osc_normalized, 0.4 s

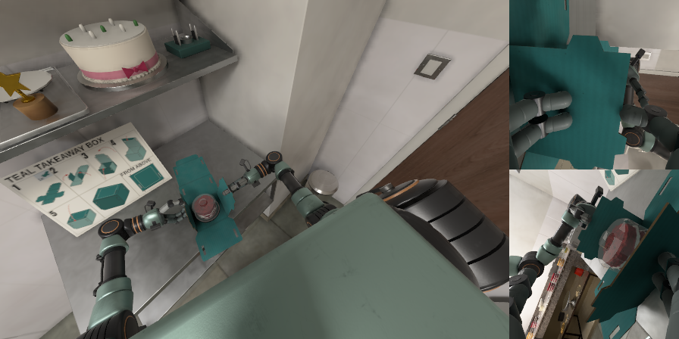R 459 -95 119, -4 98 -18, 50 -13 -86, 126, tips 0 -72 145, 12 75 146, -12 72 146. L 488 70 89, 1 -98 -20, 0 -20 98, 45, tips 0 33 130, 12 -29 130, -12 -29 130. Base. Camera 117 -35 725, 51 -28 -81, -48 -88 0

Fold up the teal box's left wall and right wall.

[-0.152, -0.054, -0.064, -0.042, -0.430, 0.093, -0.98, 0.000, 0.010, -0.001, 0.000, -0.013, -0.004, 0.000, -0.011, 0.001, 0.003, -0.001, 0.000, -0.006, -0.004, -0.001, 0.42, 0.000, 0.001, 0.003, 0.000, -0.017, 0.008, 0.000, -0.018, 0.008, 0.000, 0.000, 0.000]
